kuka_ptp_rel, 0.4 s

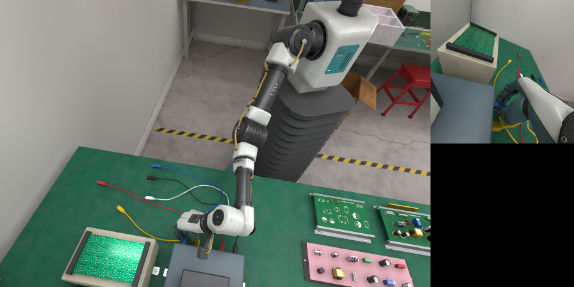R joints 31 32 48 -11 -90 119, 408 -634 70, 14 -13 -98, -69 -73 0, 8, tips 13 37 124, 24 60 125, 6 62 126, -10 44 56, -22 42 51. Torso joints 373. Base. Camera 628 -660 870, -58 23 -78, 28 96 8

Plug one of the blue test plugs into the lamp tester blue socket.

PTP_REL {A1 3.25, A2 -0.68, A3 -4.62, A4 -1.02, A5 0.06, A6 2.39}
GRIP(0.0)
SET_thumb({thumb_x 0.2, thumb_y 17.8, thumb_z -8.3})
SET_index({index_x -1.6, index_y -7.9, index_z -3.2})
SET_middle({middle_x -0.5, middle_y -7.7, middle_z -3.9})
SET_ring({ring_x 0.2, ring_y -0.4, ring_z 1.2})
SET_little({little_x -0.2, little_y -0.9, little_z 1.4})
